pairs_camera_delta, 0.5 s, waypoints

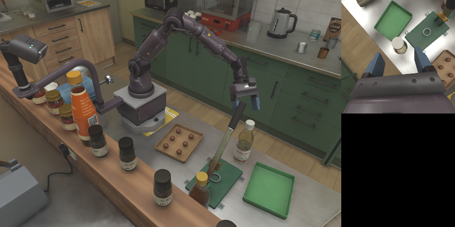R 300 -18 945, 17 98 -1, -96 17 -22, 72. Camera 832, 1 -78 -63

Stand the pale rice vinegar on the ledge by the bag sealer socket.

position x=+12 y=+57 z=-9 rotation rx=-23.3 ry=+4.2 rz=-5.2
